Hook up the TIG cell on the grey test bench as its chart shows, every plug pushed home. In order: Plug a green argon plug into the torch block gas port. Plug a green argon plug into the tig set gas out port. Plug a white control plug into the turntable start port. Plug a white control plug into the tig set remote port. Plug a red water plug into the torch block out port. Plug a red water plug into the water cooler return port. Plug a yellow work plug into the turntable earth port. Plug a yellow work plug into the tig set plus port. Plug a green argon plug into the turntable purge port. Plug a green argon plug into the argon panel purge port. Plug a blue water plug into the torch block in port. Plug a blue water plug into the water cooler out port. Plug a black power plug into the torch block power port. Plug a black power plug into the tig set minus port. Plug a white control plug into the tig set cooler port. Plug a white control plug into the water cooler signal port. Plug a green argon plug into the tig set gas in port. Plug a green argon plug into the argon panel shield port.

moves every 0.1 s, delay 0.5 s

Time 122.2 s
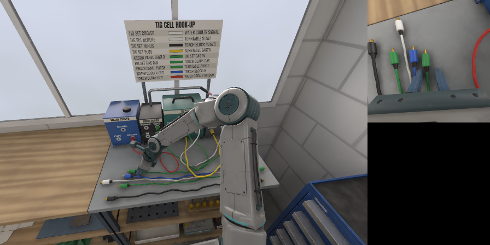C538 R450663361450587502506501600030e542556335 E489537

R493500496
R490500499
R488500501
R489500501
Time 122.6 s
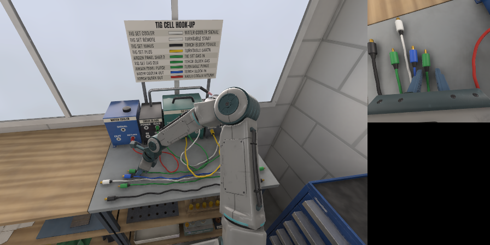C538 R450663361450587503506501600030e541556334 E489537

R488501501
R491501501
R494501500
hold
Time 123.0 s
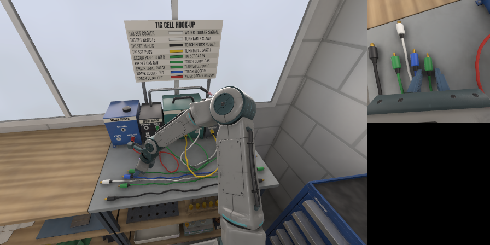C538 R446663360450587503507501600030e537555334 E489537

hold
R500501500500500500470
hold
hold
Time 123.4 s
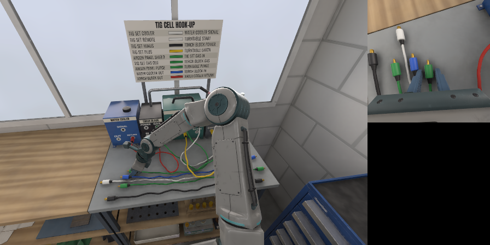C538 R443663360450587503508501600030e534556334 E489537

hold
hold
hold
R504486500e512497497
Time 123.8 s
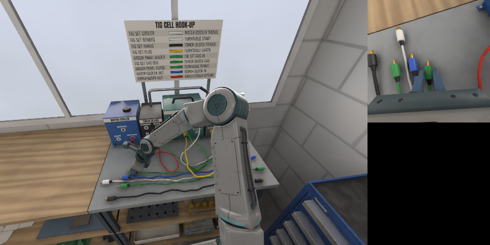C538 R443663360450587503508500600017e534556334 E489537

R510470500
R519454500500501500500
R525446499500504501500
R533443500500508500500
R541445501500511500500
R549456503499514500500
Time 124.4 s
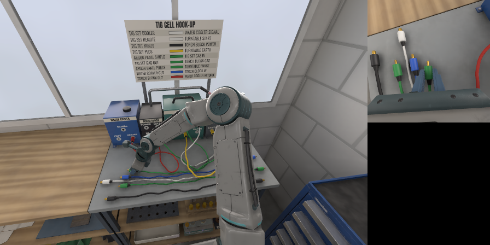C538 R445657360450587504508500600017e539553332 E489537

R557467506499515500500
R564480508500516500500
R569490510500516500500
R571496511500516500500
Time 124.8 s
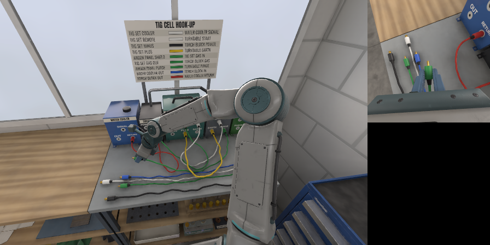C538 R458634360451587509518500598017e553541315 E489537

R571499512499517500500
R571500512500517500500
R571501512500516500500
R571501512500516499500
